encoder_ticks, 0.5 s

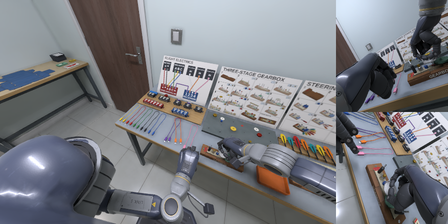R joints 53 90 -109 115 58 -39 39, 443 -104 47, 2 4 -100, 78 63 4, 0, tips 19 37 106, 22 52 108, 7 45 63, -10 43 56, -22 42 51. L joints -74 -18 3 117 -83 -72 87, 373 18 70, 76 -7 -65, -65 -10 -75, 0, tips 21 -44 80, 18 -48 125, 6 -43 74, -10 -40 66, -22 -38 60. Torso joints 509. Base. Camera 106 34 574, 64 31 -70, 43 -90 0
2646,3070,811,3353,2713,1607,2488,0,19,37,106,22,52,108,7,45,63,-10,43,56,-22,42,51,1202,1846,2080,3375,1108,1223,3032,0,21,-44,80,18,-48,125,6,-43,74,-10,-40,66,-22,-38,60,509,0,0,2048

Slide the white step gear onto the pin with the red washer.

2647,3056,802,3349,2694,1609,2490,0,21,46,101,21,44,102,7,45,63,-11,43,56,-22,42,51,1202,1846,2080,3375,1108,1223,3032,0,21,-44,81,17,-49,125,6,-43,75,-10,-41,66,-22,-39,61,509,0,0,2048
